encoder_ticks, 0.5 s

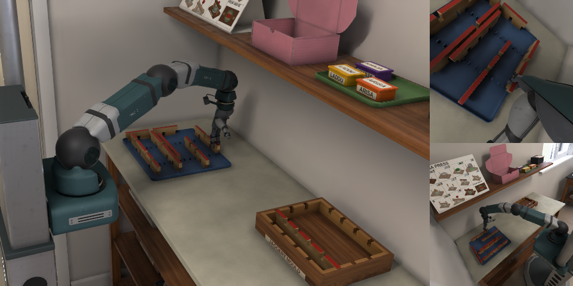R joints -27 64 45 70 -55, 638 270 73, -9 -59 -80, 12 79 -60, 96, tips 15 -36 106, 24 130 106, 2 129 108. Torso joints 616. Base. Camera -215 -1279 908, 42 80 -42, 89 -45 5
1744,2782,2562,2847,1425,96,15,-36,106,24,130,106,2,129,108,616,0,0,2048

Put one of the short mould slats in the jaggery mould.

1794,2710,2698,2782,1376,96,15,-37,106,14,133,104,11,127,111,616,0,0,2048
